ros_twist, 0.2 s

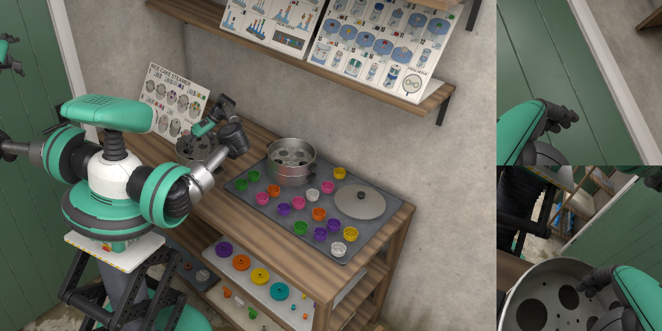R 502 6 939, -4 9 -99, -83 55 9, 86, tips 15 -4 124, 23 97 125, 7 98 125, -10 40 66, -21 39 60. L 149 471 1383, 72 30 -62, -44 -49 -75, 96, tips 15 12 123, 21 -106 124, 4 -106 125, -13 -107 122, -28 -104 102. Base. Camera -699 -896 2052, 68 38 -63, 49 -87 0

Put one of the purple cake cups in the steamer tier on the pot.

right_twist: {linear: {x: 0.000, y: 0.000, z: 0.093}, angular: {x: 0.00, y: 0.00, z: 0.00}}
right_gripper: {position: 0.086}
right_thumb: {thumb_x: 0.000, thumb_y: 0.000, thumb_z: 0.000}
right_index: {index_x: 0.000, index_y: 0.000, index_z: 0.000}
right_middle: {middle_x: 0.000, middle_y: 0.000, middle_z: 0.000}
right_ring: {ring_x: 0.000, ring_y: 0.000, ring_z: 0.000}
right_little: {little_x: 0.000, little_y: 0.000, little_z: 0.000}
left_twist: {linear: {x: 0.000, y: 0.000, z: 0.000}, angular: {x: 0.00, y: 0.00, z: 0.00}}
left_gripper: {position: 0.096}
left_thumb: {thumb_x: 0.000, thumb_y: 0.000, thumb_z: 0.000}
left_index: {index_x: 0.000, index_y: 0.000, index_z: 0.000}
left_middle: {middle_x: 0.000, middle_y: 0.000, middle_z: 0.000}
left_ring: {ring_x: 0.000, ring_y: 0.000, ring_z: 0.000}
left_little: {little_x: 0.000, little_y: 0.000, little_z: 0.000}
cmd_vel: {linear: {x: 0.000, y: 0.000}, angular: {z: 0.00}}
